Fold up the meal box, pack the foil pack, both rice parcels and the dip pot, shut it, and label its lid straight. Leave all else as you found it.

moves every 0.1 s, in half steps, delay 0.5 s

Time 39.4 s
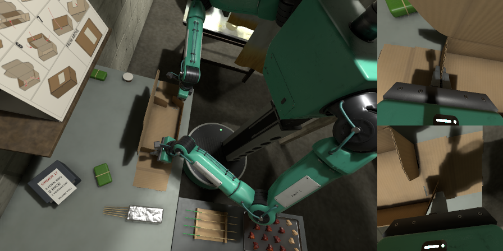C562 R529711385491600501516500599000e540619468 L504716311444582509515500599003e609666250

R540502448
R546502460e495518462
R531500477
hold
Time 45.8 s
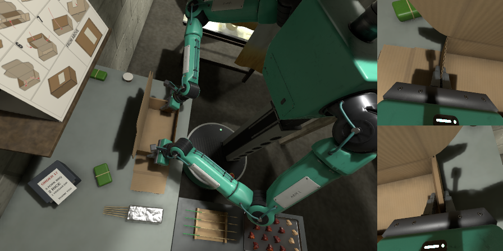C562 R511713376450586505513503599016e541630459 L500715308443582507513500599003e607665250

hold
R500500500502502498497
R500502500
R502510502
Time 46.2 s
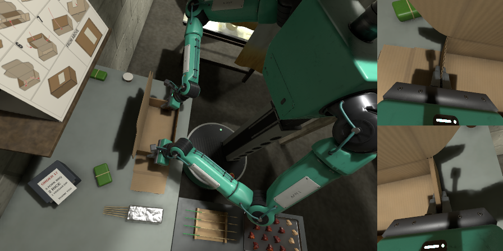C562 R511713377450586506513501599009e541630459 L500715308443582507513500599003e607665250

R502522502500502500504
R501532504
R501536504
hold
R499524504
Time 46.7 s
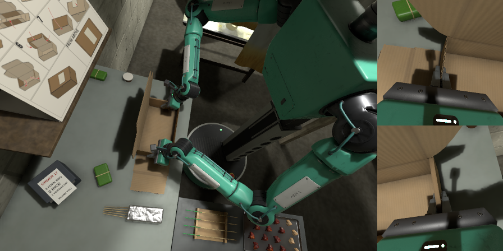C562 R511713377450586506512500599009e541630459 L500715308443582507513500599003e607665250

R499522504
hold
L500500500500500500500
hold
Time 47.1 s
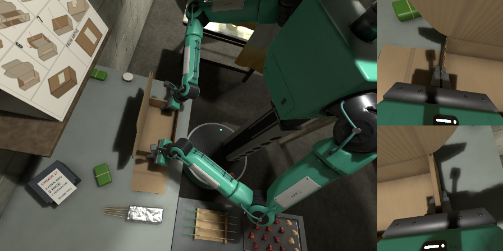C562 R511715377451587506512500599010e541631459 L500715308443582507513500599003e607665250

hold
hold
hold
hold
hold
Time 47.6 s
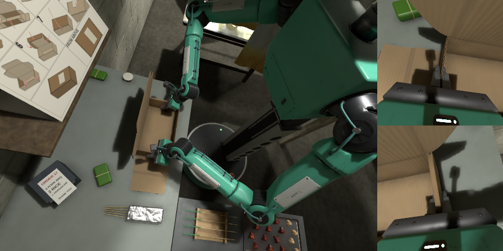C562 R511715377451587506512500599009e541631459 L500715308443582507512500599003e607665250

hold
R499520504500504502490 L500498500500500500527
L500500500
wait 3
L514482499500502502500
L540456495
L554436492
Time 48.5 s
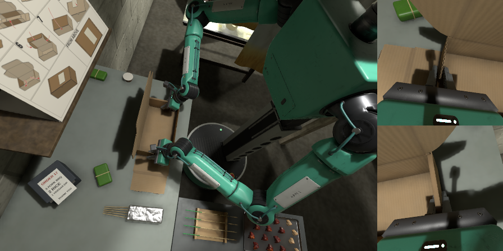C562 R511715377451587506512500599009e541631459 L500715308443582507512500599030e607665250

L555428488500500500492
R492516509 L554438471501500504500
R481506517497502504500 L552454446501502508488
R469498527495502503500 L550476424502502513500
